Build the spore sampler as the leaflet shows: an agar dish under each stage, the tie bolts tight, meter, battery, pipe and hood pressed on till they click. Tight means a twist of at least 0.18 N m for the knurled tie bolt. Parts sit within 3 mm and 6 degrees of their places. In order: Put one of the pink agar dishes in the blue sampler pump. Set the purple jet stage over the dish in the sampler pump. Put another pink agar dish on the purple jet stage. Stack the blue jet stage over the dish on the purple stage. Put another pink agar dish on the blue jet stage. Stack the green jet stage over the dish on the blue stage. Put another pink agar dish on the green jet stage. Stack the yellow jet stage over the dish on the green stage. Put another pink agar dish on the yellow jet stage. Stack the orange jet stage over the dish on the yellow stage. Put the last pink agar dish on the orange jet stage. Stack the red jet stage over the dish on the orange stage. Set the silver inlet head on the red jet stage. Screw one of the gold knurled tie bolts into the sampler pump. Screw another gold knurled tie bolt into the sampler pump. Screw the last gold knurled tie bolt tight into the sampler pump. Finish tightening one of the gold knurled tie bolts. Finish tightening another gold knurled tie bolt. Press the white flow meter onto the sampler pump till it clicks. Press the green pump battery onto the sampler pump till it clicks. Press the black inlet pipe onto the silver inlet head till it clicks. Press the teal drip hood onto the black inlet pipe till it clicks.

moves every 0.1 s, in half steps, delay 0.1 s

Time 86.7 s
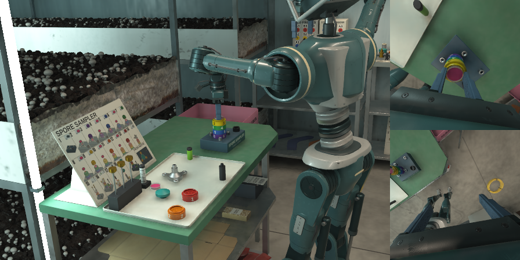C520 R609589785499600499571501570110e681548765 L514666746500600500500500600038e498587675

hold
hold
hold
L498482493
L496466482
L486470452500496500503
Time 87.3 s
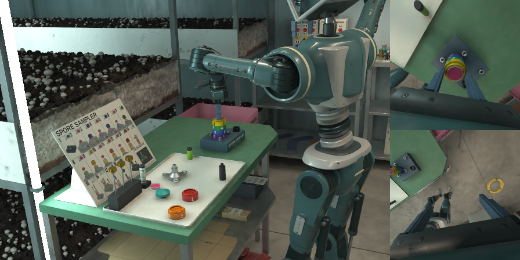C520 R609589785499600499571501570110e681548765 L514665745500600500500500600048e498586675

L477488420500492500504
L471502401500492500500
L471510396498492499500
L472516394498492499500e475494406
L472520397499492502504
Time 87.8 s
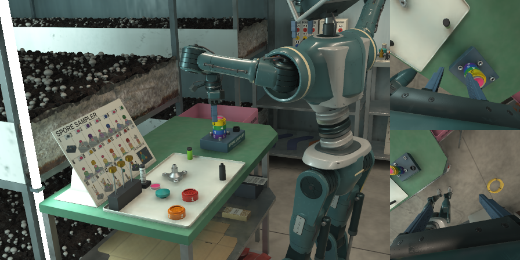C520 R609589785499600499571501570110e681548765 L508662725500600500494500600052e490583655

L471522396499492502500
L471522396498492499500
L471522396498492499500
L471522396500492500503
L471522396500492500500
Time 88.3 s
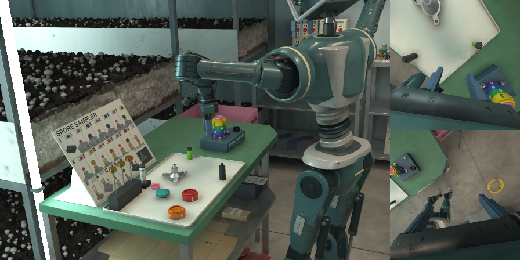C520 R609589785499600499571501570110e681548765 L500667697500600500487500599056e487584628

L472522394497490500500
L472522394497490500500
L471522396500492500504
L471522396500492500500
L471522396497492500500
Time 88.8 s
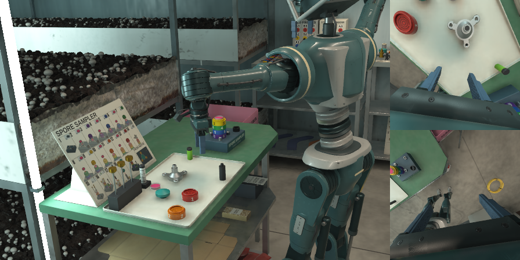C520 R609589785499600499571501570110e681548765 L493673670500600500479500598063e495592598

L471522396497492500500
L471522396500492500504
L472522394500492500500
L472522394499492502500
L471520396499492502500
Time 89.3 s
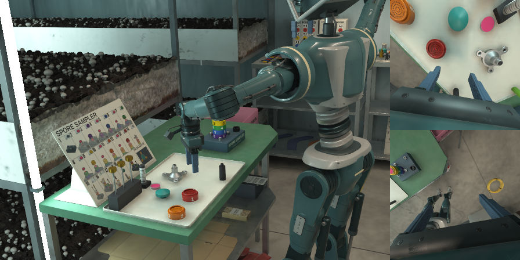C520 R609589785499600499571501570110e681548765 L485678642500600500472500596067e513599576

L471520396500492500504
L471522396500490500500e554510468
L472522397497490500500e546510475
L473520402497492500500e536508482
L474518408500494500500e531506486
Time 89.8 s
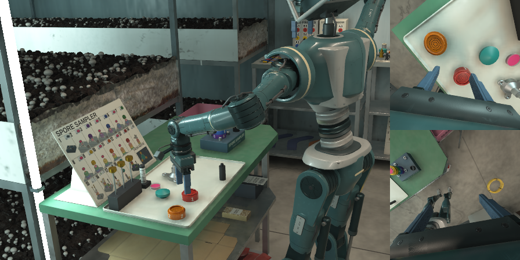C520 R609589785499600499571501570110e681548765 L477684614500600500464500593071e528603566

L479514427500494500500
L487510450500496500503
L492506477
L498502493
hold
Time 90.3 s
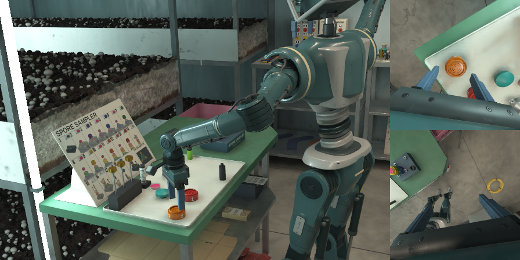C520 R609589785499600499571501570110e681548765 L472687598500600500460500592074e533603563

hold
hold
L497512500499498502497
L496524499
L494530501500500500497
L496528502
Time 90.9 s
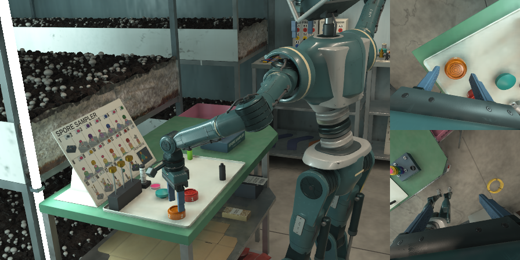C520 R609589785499600499571501570110e681548765 L472690598500600499460500591071e532603564

L499526502500500500497
L500522500
L501514498
L500504500
hold
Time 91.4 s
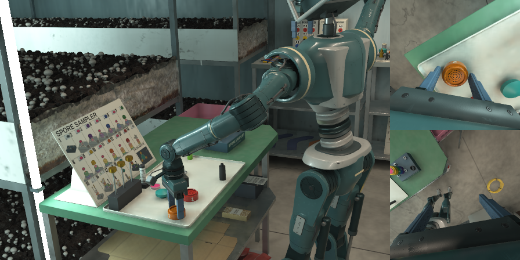C520 R609589785499600499571501570110e681548765 L472696598500600499460500592066e528603566

L500500500500500500497
L500500500
L500500500500500500497
hold
L500500500500500500497
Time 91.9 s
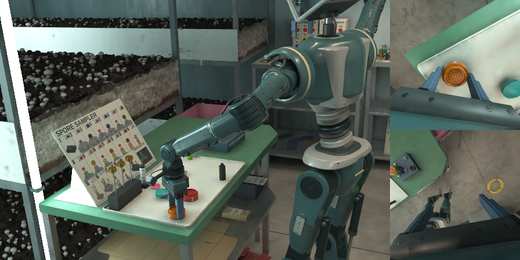C520 R609589785499600499571501570110e681548765 L472696598500600499460500592060e528603566

hold
L500500500500500500497
hold
hold
L500500500500500500497
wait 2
L502482507
L506466519
L514462548500502500500
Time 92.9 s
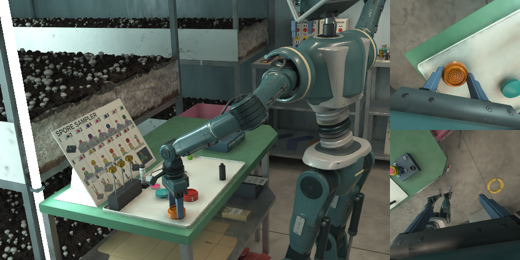C520 R609589785499600499571501570110e681548765 L472695598500600500460500592057e529603565

L521464578500506500500
L525468596500506500500
L528470603500506500500e466498519
L529474604500506500500e459500524
L529476604500508500500
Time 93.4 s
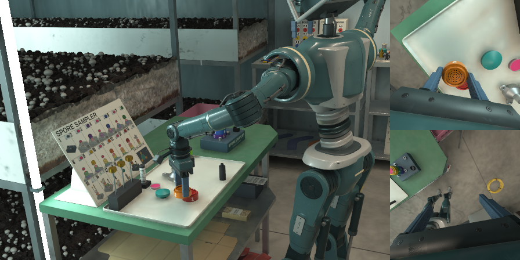C520 R609589785499600499571501570110e681548765 L477686618500600499464500593057e525601567

L529476604501508498500
L529476604501506498500
L528476606500506500500
L529476604500506500500
L528476606503506500500
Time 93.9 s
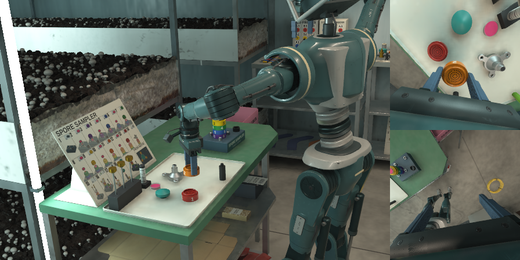C520 R609589785499600500571501570110e681548765 L485679646500600499470501595057e509598580

L528474606503508500500e441478583
L529476604500508500500e442474594
L528474606500506500500e448472603
L529476604500506500500e457476605
L529474604501506498500e467478605
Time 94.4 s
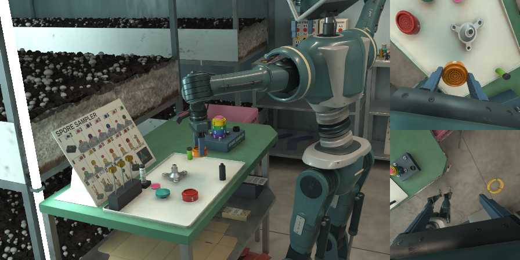C520 R609589785499600499571501570110e681548765 L493673674499600499475501597057e493592603

L529476604501506498500e475480606
L529476604502508501500
L529474604502508501500
L531474606501506498500
L529476604501506498500
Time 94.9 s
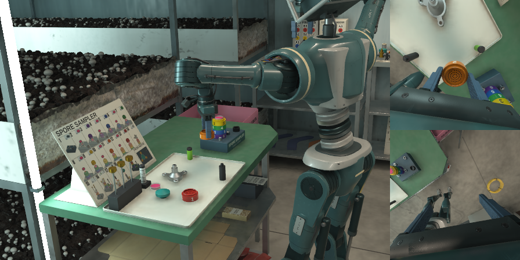C520 R609589785499600499571501570110e680549765 L501666701499600499482500598057e487587631

L529476604500506500500
L529478604500508500500
L529478604502508501500e527492600
L529484602502506501500e534492595
L525488594502506501500
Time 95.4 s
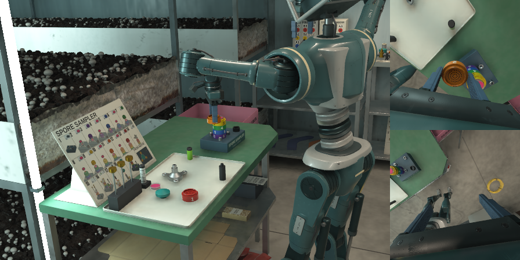C520 R609589785499600500571501570110e681548765 L509661729500600499488501599057e491585659

L521494573
L513496550501502498500
L506498525
hold
hold
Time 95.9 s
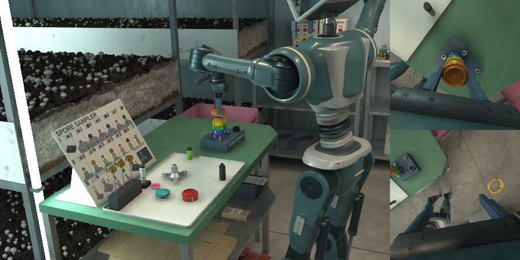C520 R609589785499600499571501570110e681548765 L514659746500600499491501600057e498586674

hold
hold
L500512497
L501524496
L501528496
L500524500
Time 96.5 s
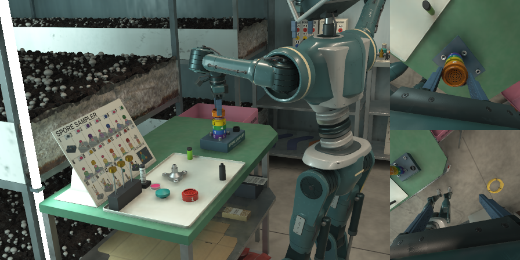C520 R609589785499600499571501570110e681548765 L514661746500600500491500600057e498587674

L502520501
L502516501
L500508500
hold
hold
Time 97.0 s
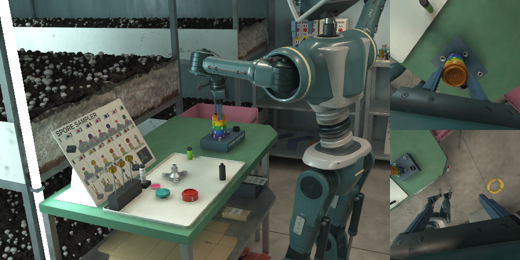C520 R609589785499600500571501570110e681548765 L514665746500600500491500600057e498590675

L499502502
L499500502500502500509
hold
hold
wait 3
L497478498
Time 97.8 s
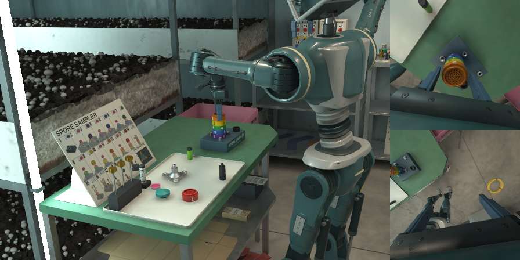C520 R609589785499600499571501570110e681548765 L514665746500600500492500600066e498590675

L493460490
L475458464502504501500
L456470435502508501497
L442488414500508500500
L439502407498510499500
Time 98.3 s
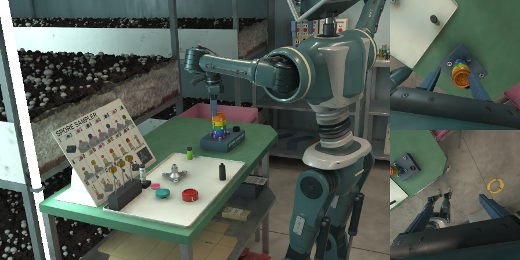C520 R609589785499600499571501570110e681548765 L507657736499600501495499600063e494585666

L439518407497510500500
L438526409499510502500
L438530409500512500500e485508409
L438530409500512500497
L438530409500510500500
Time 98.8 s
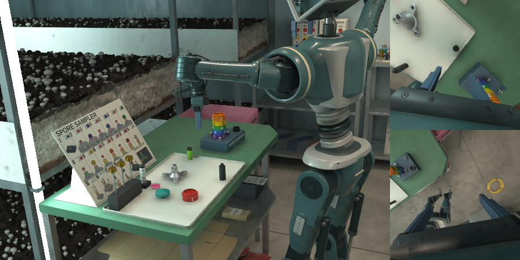C520 R609589785499600499571501570110e681548765 L491663712500600501505499600063e487587641

L438532409498510499500
L440532410497510500500
L438530409499510502500
L439530407500510500500
L438530406500510500496e516508435
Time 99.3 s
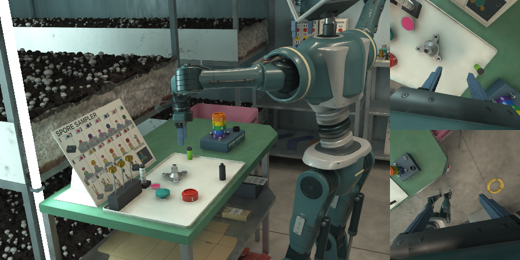C520 R609589785499600499571501570110e681548765 L475671688500600500515500599060e488591619

L440530410499510502500
L437530410499510502500
L440532410500510500500
L440534410500512500500
L444542418499510502500
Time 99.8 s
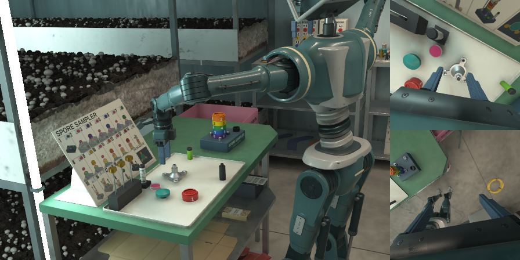C520 R609589785499600499571501570110e681548765 L458679664500600501524500597056e492595604

L451548428499508502497
L469548454500506500497
L484542478
L495526494
hold
